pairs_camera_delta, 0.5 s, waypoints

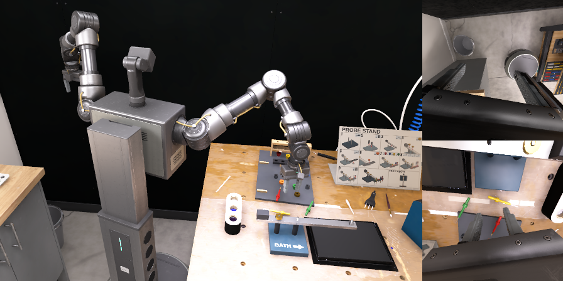R 347 211 1463, -2 86 52, -97 10 -20, 44. L -732 -267 1850, -2 86 51, 92 22 -32, 110. Base. Camera 1083, 2 -86 -51

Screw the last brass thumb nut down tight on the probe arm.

R: position x=+34 y=-30 z=+52 rotation rx=+1.1 ry=-33.9 rz=-20.6 | L: position x=+0 y=+0 z=+1 rotation rx=-0.1 ry=+0.0 rz=+0.0 | base forward=+0 left=+0 turn_left=+0.0
